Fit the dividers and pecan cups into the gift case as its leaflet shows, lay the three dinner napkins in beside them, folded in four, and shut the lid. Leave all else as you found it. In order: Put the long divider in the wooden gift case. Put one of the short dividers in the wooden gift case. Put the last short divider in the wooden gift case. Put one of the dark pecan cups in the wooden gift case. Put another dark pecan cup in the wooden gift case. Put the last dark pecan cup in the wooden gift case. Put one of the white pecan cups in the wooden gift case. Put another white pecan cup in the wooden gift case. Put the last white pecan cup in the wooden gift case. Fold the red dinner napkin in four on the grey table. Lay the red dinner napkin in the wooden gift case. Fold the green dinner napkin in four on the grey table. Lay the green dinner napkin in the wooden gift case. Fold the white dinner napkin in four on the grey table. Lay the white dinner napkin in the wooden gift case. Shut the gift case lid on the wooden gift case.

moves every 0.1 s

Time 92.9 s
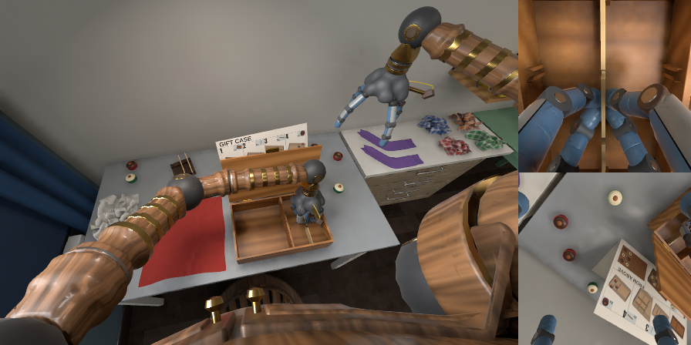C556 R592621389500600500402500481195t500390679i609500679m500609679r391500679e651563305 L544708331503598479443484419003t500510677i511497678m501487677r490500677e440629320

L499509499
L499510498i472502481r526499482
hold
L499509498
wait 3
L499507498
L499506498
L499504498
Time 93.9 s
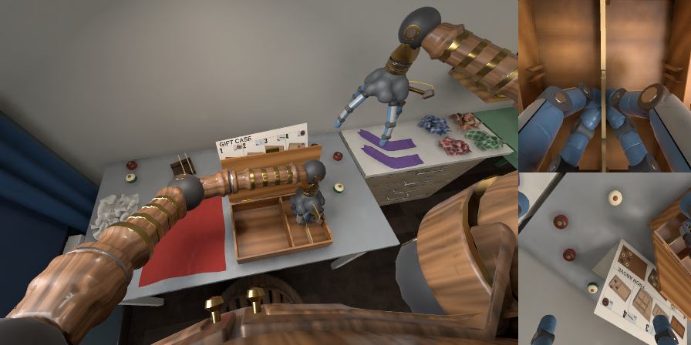C556 R592621389500600500402500481195t500390679i609500679m500609679r391500679e651563305 L544709331504598479443484419003t500511678i511498678m501488677r490501677e441629320

L499502498
L499500498
L499498498
L499497498
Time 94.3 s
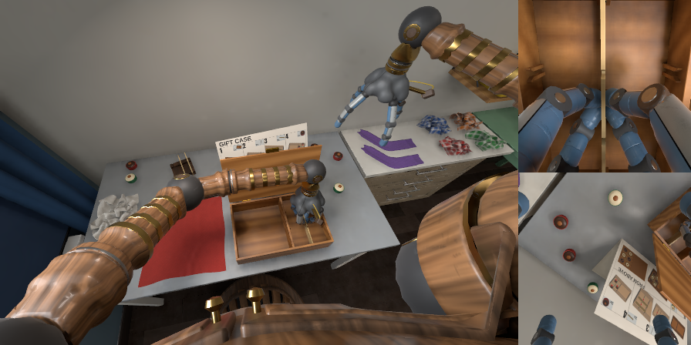C556 R592621389500600500402500481195t500390679i609500679m500609679r391500679e651563304 L543708331503598479443484419003t500511677i511497678m501487677r490501677e440629319

hold
L499497498
hold
hold
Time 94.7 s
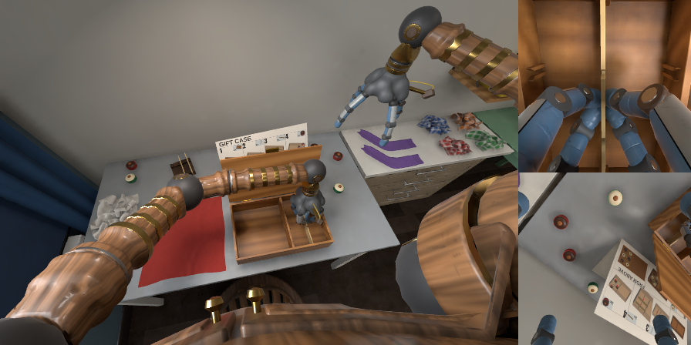C556 R592621389500600500402500481195t500390679i609500679m500609679r391500679e651563304 L543708331503598479443484419003t500511677i511497678m501487677r490501677e440629319

hold
L500500499
L500501499
L499502499
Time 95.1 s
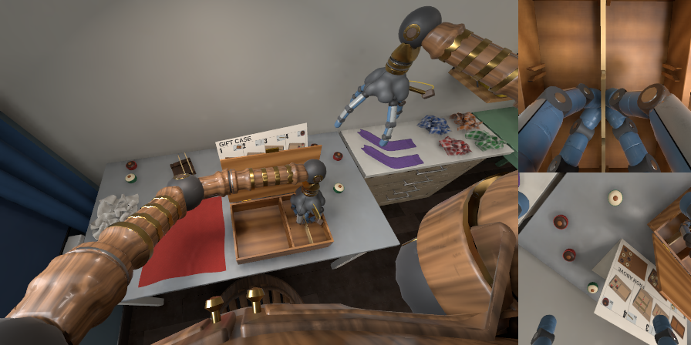C556 R592621389500600500402500481195t500390679i609500679m500609679r391500679e651563304 L544708331503598479443484419003t500511677i511497678m501487677r490501677e440629320

L499503498
L499503498
hold
L499502499
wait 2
Lt500491495i485502491m499514492r514500492
Lt500499500i499500500m500501500r501500500
Lt500501500i501500500m500499500r499500500
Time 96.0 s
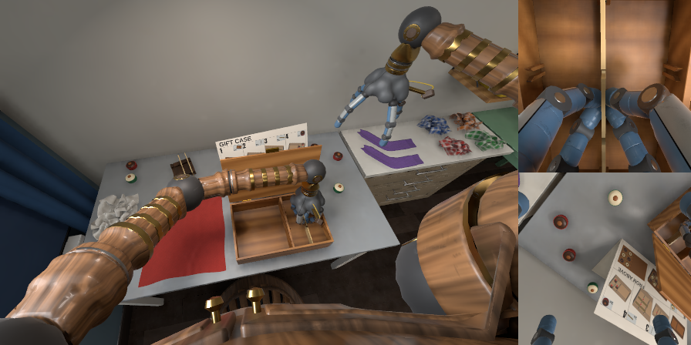C556 R592621389500600500402500481195t500390679i609500679m500609679r391500679e651563304 L544708331503598479443484419005t500512678i512497679m502487678r489501678e440629319

Lt500501499i501500499m500499499r499500499
Lt500501499i501500499m500499499r499500499
Lt500502499i502500499m500498499r498500499
Lt500509500i510501500m499492500r491499500
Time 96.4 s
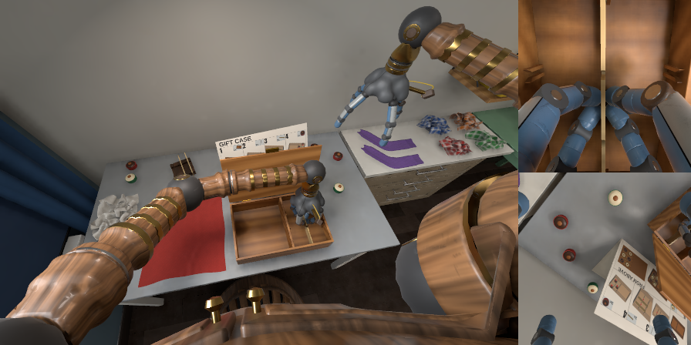C556 R592621389500600500402500481195t500390679i609500679m500609679r391500679e651563304 L543709331503598479443484419011t500514678i515497678m502484677r487501678e440629319

Lt500513501i513502500m499491501r490499501
Lt500509501i509502501m499494502r491499502
Lt500503501i503502501m499497501r495500501
hold
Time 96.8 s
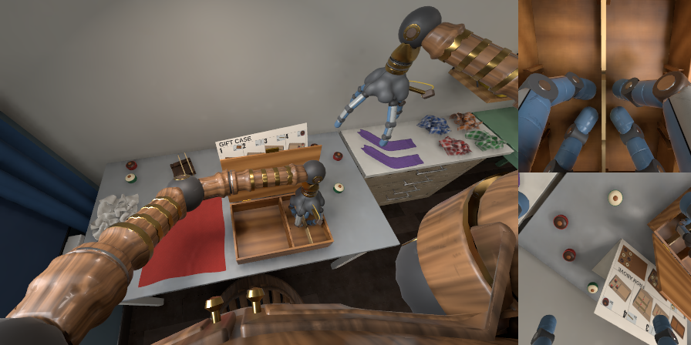C556 R592621389500600500402500481195t500390679i609500679m500609679r391500679e651563304 L543709331503598479443484419030t500526679i525499679m501476679r477500679e440629319

hold
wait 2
L499496498
L499492498e501495504
L499486498e500492506
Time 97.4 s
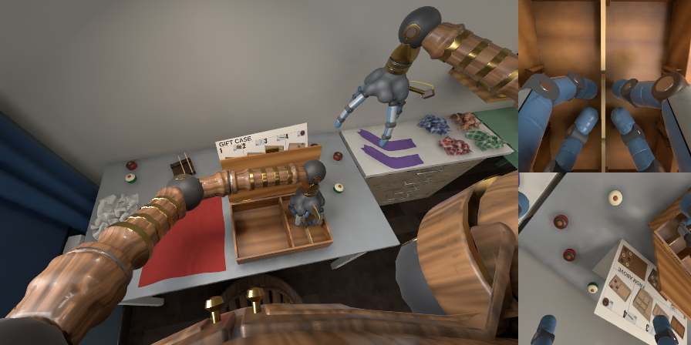C556 R592621389500600500402500481195t500390679i609500679m500609679r391500679e651563304 L543708331503598479443484419030t500525679i525500679m500476678r476500679e440629320

L499480497
L499472497
L498466497
L492466495501500500500
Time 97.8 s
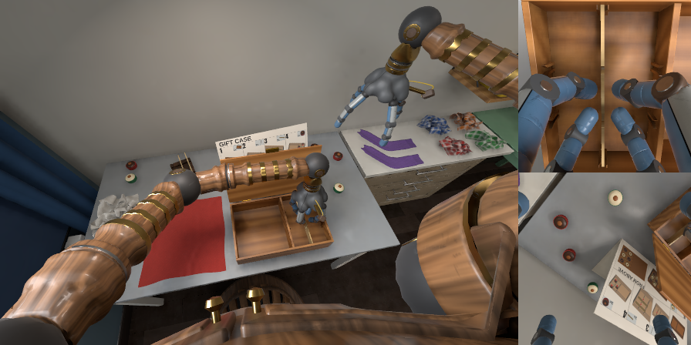C556 R592621389500600500402500481195t500390679i609500679m500609679r391500679e651563304 L543698330504598479443485419030t500525679i525500679m500476678r476500679e438625322

L485469494502500500500e487491507
L474476492503500501500e478493505
L465483491505500502500e471497501
L461488489506500502500e467501497
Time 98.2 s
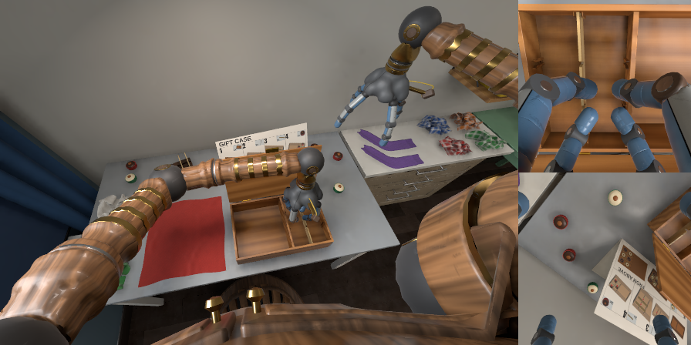C556 R592621389500600500402500481195t500390679i609500679m500609679r391500679e651563304 L533685327503599485443489418030t500525679i525500679m500476678r476500679e427623324

L459489489506501502500e465500496
L458490489505501502500e465499495
L458490490505500502500e465498494
L459491490506500502500e464486500
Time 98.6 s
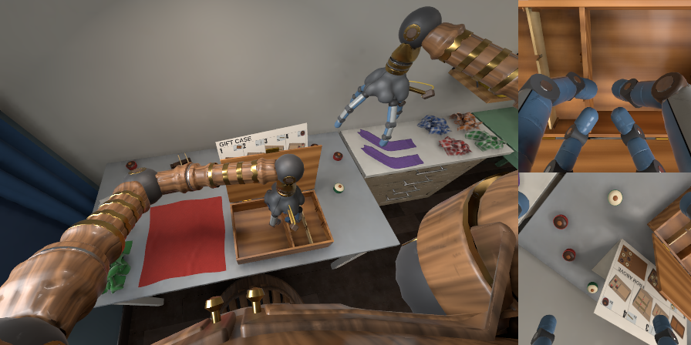C556 R592621389500600500402500481195t500390679i609500679m500609679r391500679e651563304 L515681323502600495443497418030t500525679i525500679m500476678r476500679e410624321

L458492490506501502500e462476504
L457494491e461483498
L456497492e460493489
L456499493e460495484
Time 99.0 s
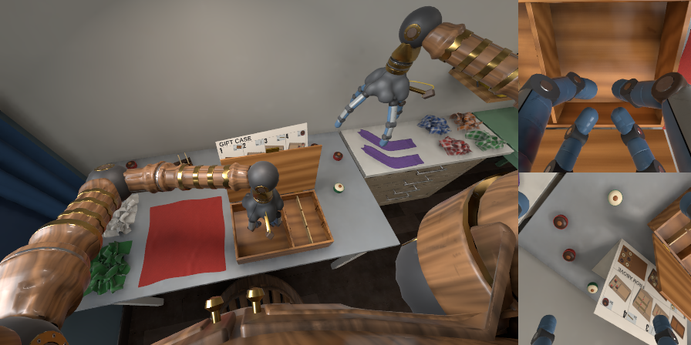C556 R592621389500600500402500481195t500390679i609500679m500609679r391500679e651563304 L496678320501600501443501418030t500525679i525500679m500476678r476500679e392617319

L456500494e460494481
L456500494e460493480
L456500493e461492478
L456500493e461491476
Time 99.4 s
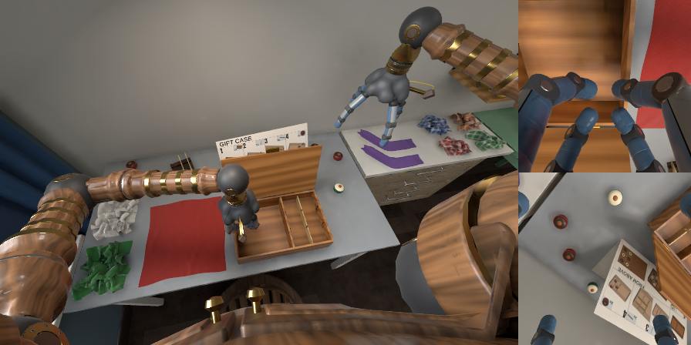C556 R592621389500600500402500481195t500390679i609500679m500609679r391500679e652563304 L477678318501600500442501418030t500525679i525500679m500476678r476500679e373614309

L457500494e462490474
L457500494e463488473
L457499494e464486471
L456499494e465485468
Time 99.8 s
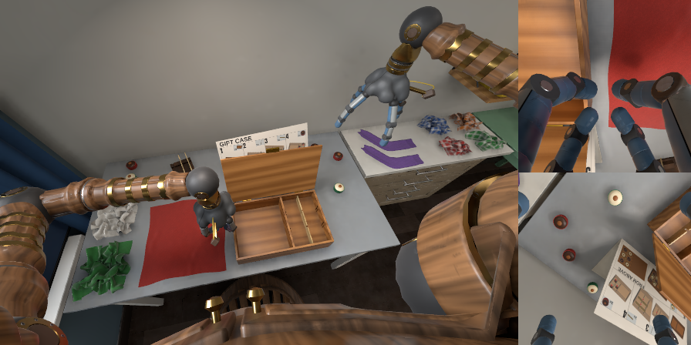C556 R593621389500600500402500481195t500390679i609500679m500609679r391500679e652563304 L458678316500600500442500418030t500525679i525500679m500476678r476500679e356609296

L457500494e467484467
L459500497e470483468
L462500503
L466501513500497501500
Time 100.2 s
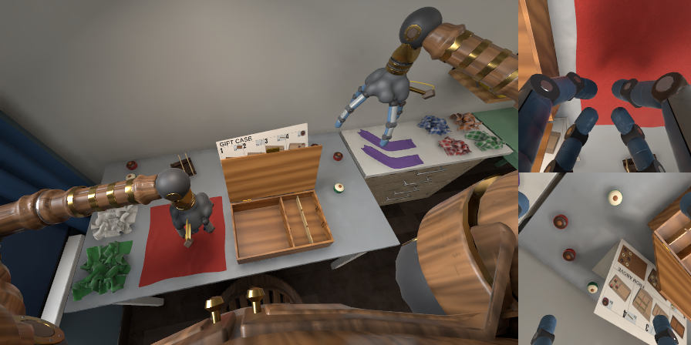C556 R593621389500600500402500481195t500390679i609500679m500609679r391500679e652564304 L442678315500600500442500418030t500525679i525500679m500476678r476500679e342602281

L472502523500495500500
L475503532500495500500e496500492
L477503536500494500500e501505497
L478503536500494501500
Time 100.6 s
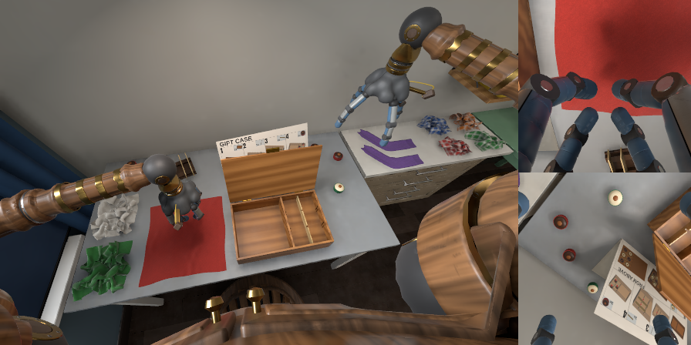C556 R593621389500600500402500481195t500390679i609500679m500609679r391500679e652564304 L429679329501600499449500414030t500525679i525500679m500476678r476500679e339601276

L478502535501495501500
L478502536501495500500
L478503535501494500500
L478503535501494500500
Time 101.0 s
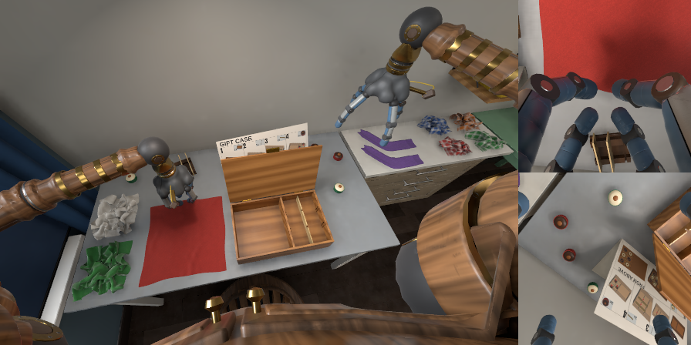C556 R593621389500600500402500481195t500390679i609500679m500609679r391500679e652563304 L419681345500600499457499410030t500525679i525500679m500476678r476500679e340600278

L478502536501495500500e505496512
L478503536501495500500e505495513
L479503536501495501500e507497515
L479504535501495501500e509499516
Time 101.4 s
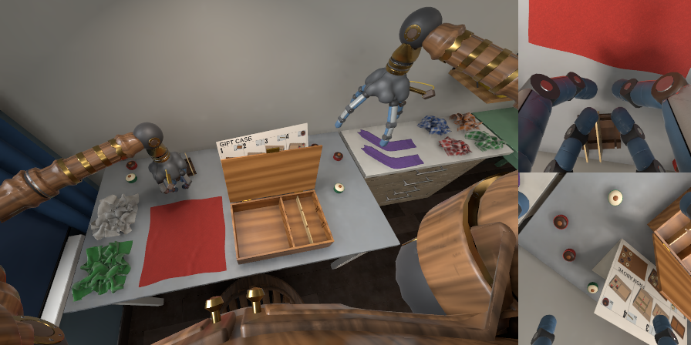C556 R593621389500600500402500481195t500390679i609500679m500609679r391500679e652563304 L410682362500600499464499407030t500525679i525500679m500476678r476500679e342599284

L481505536501495500500e510500517
L483508537e513501520
L486512537e516502522
L488514537e518503523
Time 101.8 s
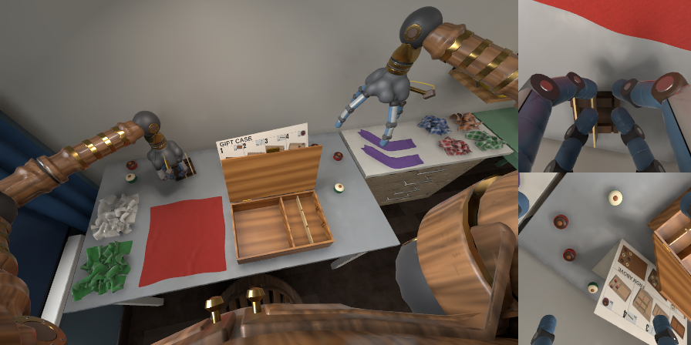C556 R593621389500600500402500481195t500390679i609500679m500609679r391500679e652563304 L403686379501600499468499405030t500525679i525500679m500476678r476500679e348599292

L489515537e520503524
L489515537e522503525
L489515535e523503524
L491517529
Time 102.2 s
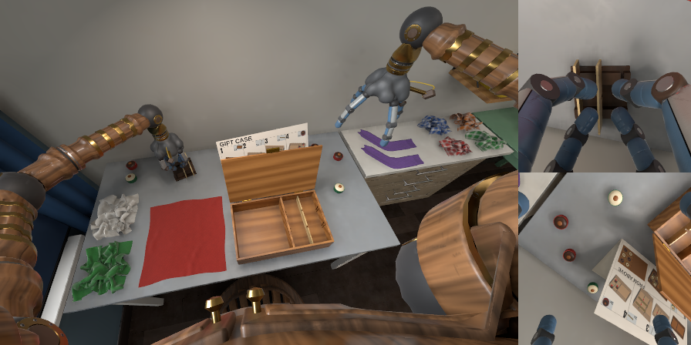C556 R593621389500600500402500481195t500390679i609500679m500609679r391500679e652563304 L398693396501600499468499405030t500525679i525500679m500476678r476500679e357600302

L493518522
L496519514
L497517506
L498512501
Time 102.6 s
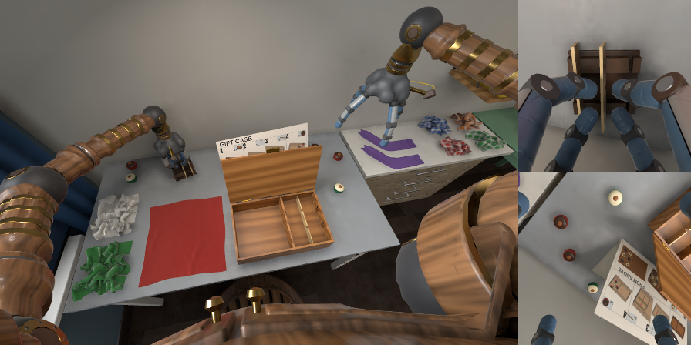C556 R593621389500600500402500481195t500390679i609500679m500609679r391500679e652563303 L395701403500600499468499405030t500525679i525500679m500476678r476500679e364603307

L499507499
L500503499
hold
hold
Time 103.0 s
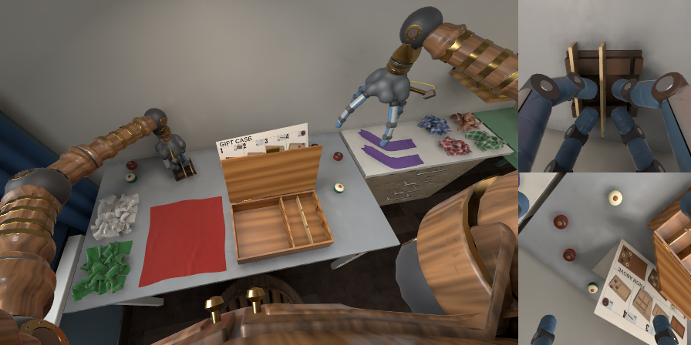C556 R593621389500600500402500481195t500390679i609500679m500609679r391500679e652563304 L395704404500600500468500405030t500525679i525500679m500476678r476500679e365604307

hold
L500501499
L500504499
L501508499
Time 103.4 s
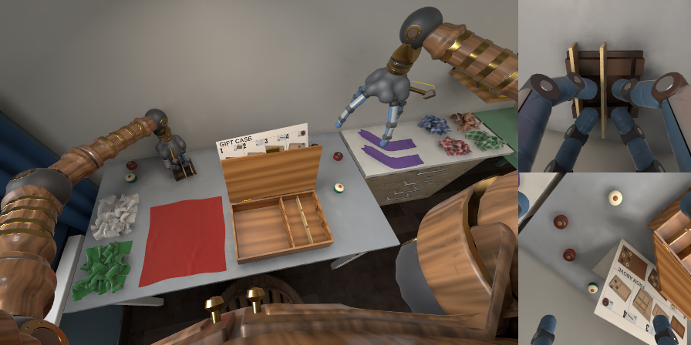C556 R593621389500600500402500481195t500390679i609500679m500609679r391500679e652563304 L396705404500600500468500405030t500525679i525500679m500476678r476500679e365605308

L501512499
L501515498
L500516498e509506505
L500515498e509505505
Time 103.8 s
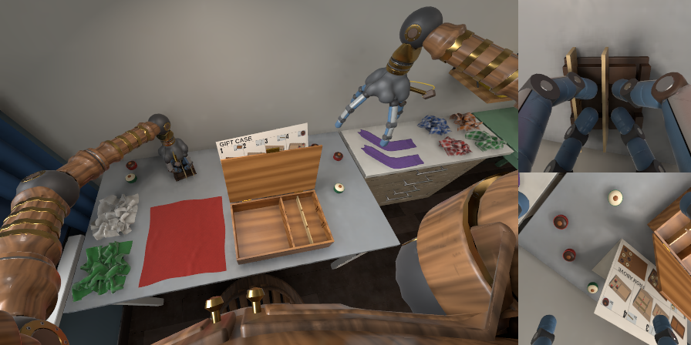C556 R593621389500600500402500481195t500390679i609500679m500609679r391500679e652563304 L396711404500600499468499405030t500525679i525500679m500476678r476500679e368608308

L499513499e510506505
L500509499
L500505499
hold
